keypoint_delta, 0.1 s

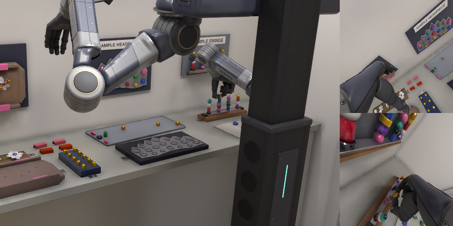R 236 533 1851, 3 100 4, 70 -5 71, 4, tips 18 33 106, 18 59 108, 6 44 66, -10 42 59, -22 40 54. L -284 285 1377, 0 100 0, 57 0 -82, 96, tips 15 12 123, 21 -106 124, 4 -106 125, -13 -107 122, -28 -104 102. Base. Camera 1434, 2 31 95, 100 -6 0

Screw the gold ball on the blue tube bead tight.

R500499500504500504497500498t500501499i500498499m500500500r500500500l500500500 L500500500500500500500500500 B500500500
